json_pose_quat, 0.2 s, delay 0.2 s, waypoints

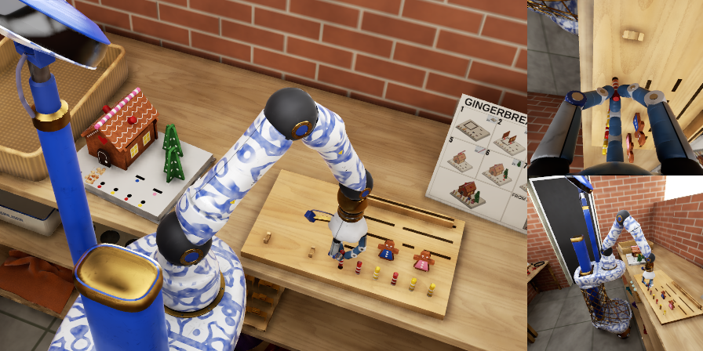R 351 -269 879, 0 0 -100, 94 -34 0, 6, tips 0 -10 146, 11 6 146, -9 5 146. Base. Camera -697 -444 2216, 65 24 -72, 38 -92 3
{"arm": {"position": [0.351, -0.269, 0.879], "rotation": [0.000, 0.818, 0.576, 0.003], "gripper": 0.006, "thumb": [0.000, -0.010, 0.146], "index": [0.011, 0.006, 0.146], "middle": [-0.009, 0.005, 0.146]}, "base": [0.000, 0.000, 0.000]}

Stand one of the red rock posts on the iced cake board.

{"arm": {"position": [0.352, -0.214, 0.912], "rotation": [-0.002, 0.817, 0.576, 0.006], "gripper": 0.000, "thumb": [0.000, -0.001, 0.141], "index": [-0.001, -0.001, 0.139], "middle": [0.004, -0.002, 0.138]}}
